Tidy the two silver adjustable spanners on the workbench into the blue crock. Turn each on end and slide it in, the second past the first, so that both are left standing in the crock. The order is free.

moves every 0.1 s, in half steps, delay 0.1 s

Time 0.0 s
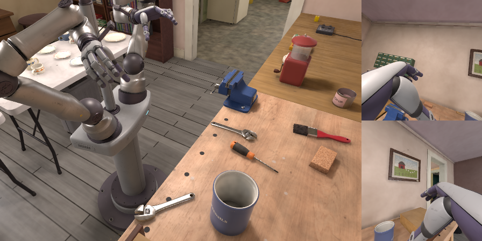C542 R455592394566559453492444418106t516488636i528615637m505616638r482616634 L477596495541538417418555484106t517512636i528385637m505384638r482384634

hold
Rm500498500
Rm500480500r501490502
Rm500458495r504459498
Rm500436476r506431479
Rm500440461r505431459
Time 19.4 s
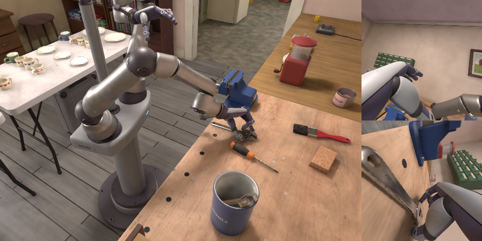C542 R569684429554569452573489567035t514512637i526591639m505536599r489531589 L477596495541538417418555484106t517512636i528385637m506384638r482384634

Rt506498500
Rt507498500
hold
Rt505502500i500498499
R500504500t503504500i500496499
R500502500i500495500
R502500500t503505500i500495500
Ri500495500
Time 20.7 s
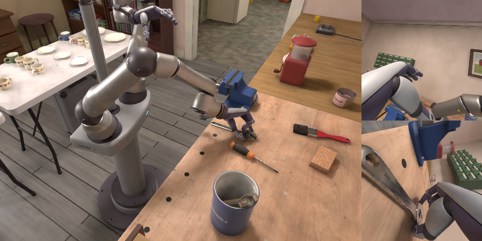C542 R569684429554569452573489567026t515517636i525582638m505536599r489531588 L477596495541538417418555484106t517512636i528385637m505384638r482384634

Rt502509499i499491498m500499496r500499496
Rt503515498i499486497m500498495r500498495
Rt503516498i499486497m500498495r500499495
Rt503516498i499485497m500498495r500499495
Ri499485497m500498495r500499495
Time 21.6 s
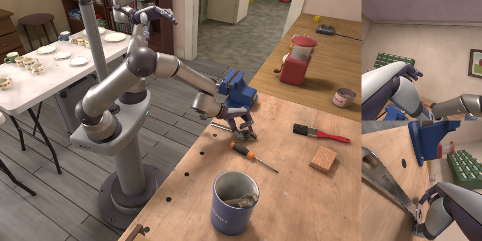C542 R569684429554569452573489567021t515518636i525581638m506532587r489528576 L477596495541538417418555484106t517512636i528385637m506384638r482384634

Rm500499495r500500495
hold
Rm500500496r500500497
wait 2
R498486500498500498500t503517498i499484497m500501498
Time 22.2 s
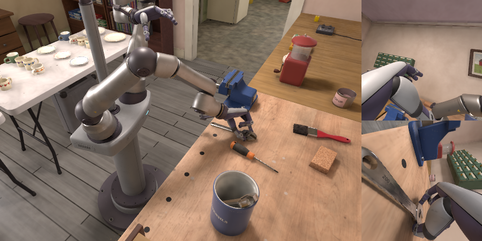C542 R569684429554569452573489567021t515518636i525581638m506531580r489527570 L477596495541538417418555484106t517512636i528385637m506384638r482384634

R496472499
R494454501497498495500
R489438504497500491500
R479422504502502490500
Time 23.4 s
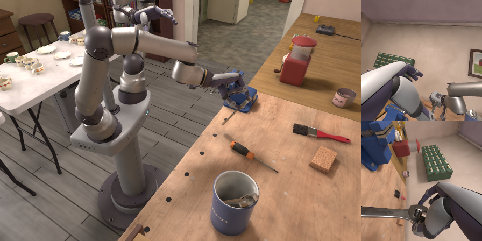C542 R554633422561563452578462549021t515519637i525581638m505532578r489527570 L477596495541538417418555484106t517512636i528385637m506384638r482384634

R475434431508516489500
R473440422504518490500
R473444420502518490500
R472450418502516490500
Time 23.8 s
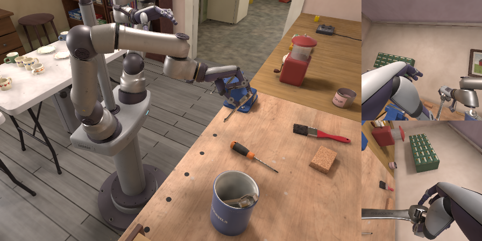C542 R548620406559560446580454537021t514519637i525580638m506532578r489527570 L477596495541538417418555484106t517512636i528385637m505384638r482384634

R472454416501516492500
R472456416499518494500
R472458414499518494500
R471460412499518494500
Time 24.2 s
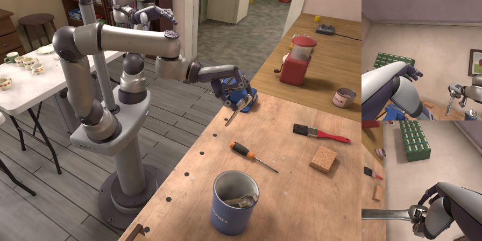C542 R542610387555556439582449527021t514519637i525580638m505532578r489527570 L477596495541538417418555484106t517512636i528385637m506384638r482384634

R471464412497518493500
R471466408497520493500
R471468410497520495500
R469472407496520497500
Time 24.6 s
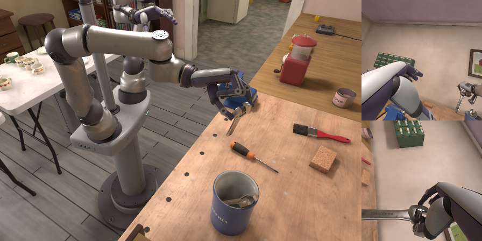C542 R534602367548553430583446516021t514519637i525580638m505532578r489527570 L477596495541538417418555484106t517512636i528385637m505384638r482384634

R471478410496518497500t504517497
R471482408496518497500
R471486410496518497500
R473492422498516498500
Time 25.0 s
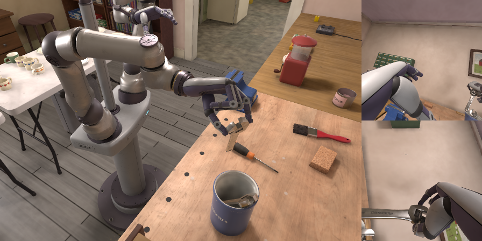C542 R527598346539550423583445506021t514519637i525580638m505532578r489527570 L477596495541538417418555484106t517512636i528385637m505384638r482384634

R477494435498512498500
R484494453498510498500
R489496472
R494496487500502500500
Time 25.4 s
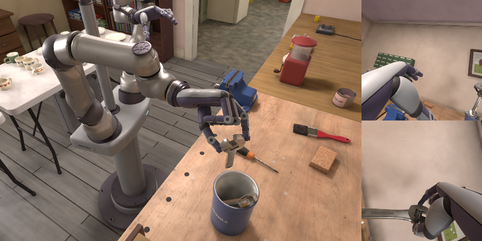C542 R523597336534549420583444501021t515519637i525580638m506532578r489527570 L477596495541538417418555484106t517512636i528385637m506384638r482384634

R497498495500502500500
hold
hold
R510510502500502502500
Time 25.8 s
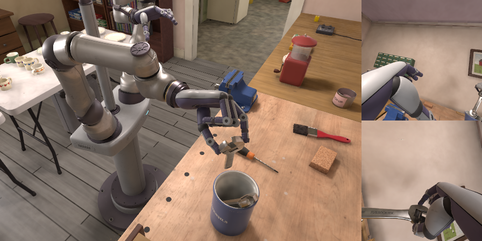C542 R523597335534549420583444500021t515519637i525580638m505532578r489527570 L477596495541538417418555484106t517512636i528385637m506384638r482384634

R520522503497504506500
R532536505494506509500
R539546507492508511500
R543556508492508513500
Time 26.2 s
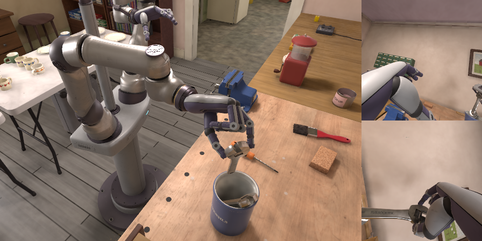C542 R529605336527548417586449499021t515519637i525580638m506532578r489527570 L477596495542538417418555484106t517512636i528385637m505384638r482384634

R541556509490508510500
R541562511490508510500
R537564510490508508500
R529566511492508509500
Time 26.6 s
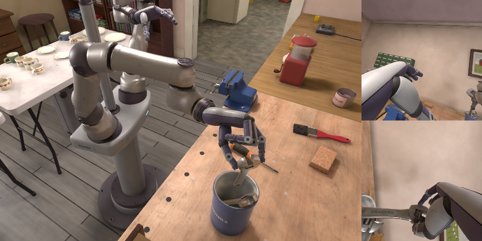C542 R537618337518544412590456497021t515519637i525580638m506532578r489527570 L477596495542538417418555484106t517512636i528385637m506384638r482384634

R521570510494508509500
R511568508496506510500
R507566509498504510500
R501552506501502508500
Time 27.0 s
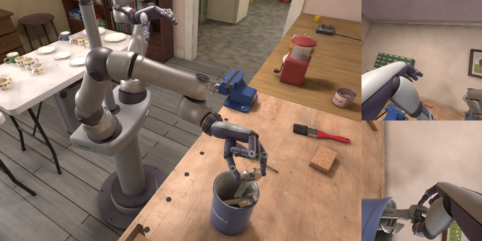C542 R540634339511543410593463493021t515519637i525580638m506532578r489527570 L477596495542538417418555484106t517512636i528385637m506384638r482384634

R497540506
R495528503501502504500
R497522504503502505500
R497518504
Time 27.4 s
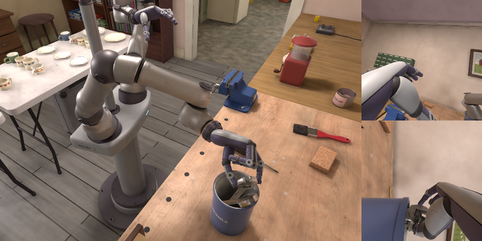C542 R539640340509544411594466492021t515519637i525580638m506532578r489527570 L477596495541538417418555484106t517512636i528385637m505384638r482384634

R497516504502500502500
R498510502
hold
hold
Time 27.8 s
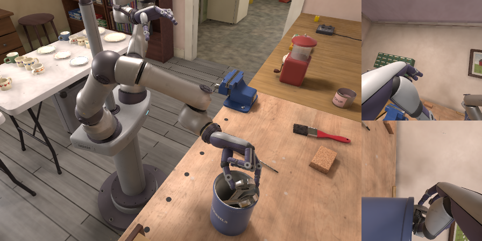C542 R539642340508545411594467492021t515519637i525580638m505532578r489527570 L477596495541538417418555484106t517512636i528385637m505384638r482384634

hold
Rt501508499i499492499
R500498500t501500500i500501500
R500496500t500499500
R500496502t500498500i500501500
R501490506t499498500i500501500
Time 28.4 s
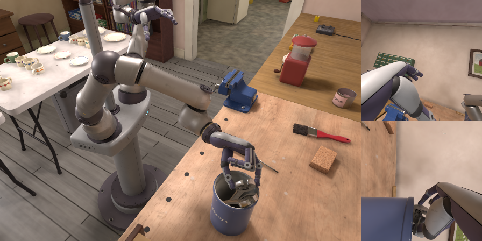C542 R539642340508545411594467492024t515517637i525583638m506532578r489527570 L477596495541538417418555484106t517512636i528385637m505384638r482384634

R500482512t499498500i500502500
R499470518t500492500i501509500m500501508r500501507
R496460522t501488500i501514500m500502513r500501510
R491450529504500499500t501489500i501513500m500502513r500503512
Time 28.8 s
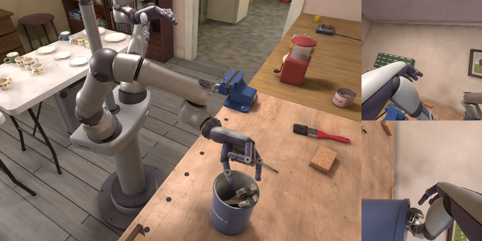C542 R539636344508545411594467492035t515510637i526591638m505533585r489528576 L477596495541538417418555484106t517512636i528385637m505384638r482384634

R479440537509500497500t501493500m500503511r500502510
R459442540515502496500m500502508r500502508
R440448540519504497500m500502505
R431458535521504498500m500501503
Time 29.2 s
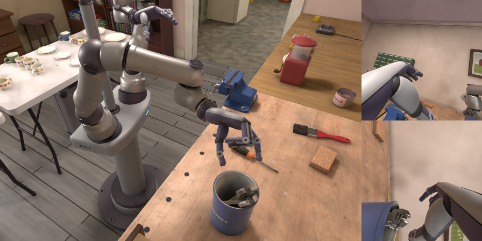C542 R532625352509551415593465488047t516503637i527598638m505535596r489530586 L477596495541538417418555484106t517512636i528385637m505384638r482384634

R430468530519504497500r500500501
R437478522515504496500r500500501
R449484515511504498500
R461488512508502499500
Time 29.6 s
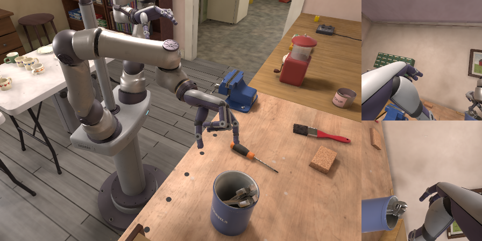C542 R518619358508561421591464482048t516503637i527598638m506536598r489530588 L477596495541538417418555484106t517512636i528385637m506384638r482384634

R474494508
R487498504
hold
hold
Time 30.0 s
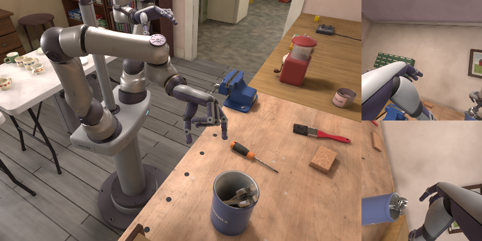C542 R513617360508563423591464480048t516503637i527598638m506536598r489530588 L477596495541538417418555484106t517512636i528385637m505384638r482384634

hold
hold
hold
hold
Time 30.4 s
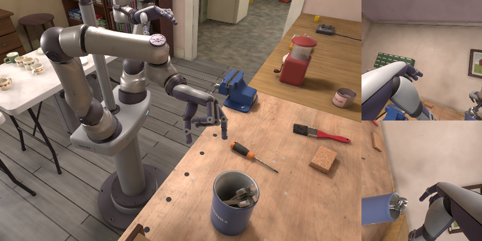C542 R513617360508563423591464480048t516503637i527598638m505536598r489530588 L477596495541538417418555484106t517512636i528385637m505384638r482384634

hold
hold
hold
hold
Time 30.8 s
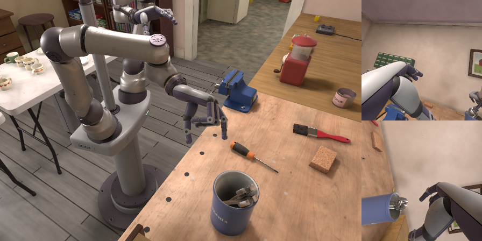C542 R513617360508563423591464480048t516503637i527598638m506536598r489530588 L477596495541538417418555484106t517512636i528385637m506384638r482384634

done
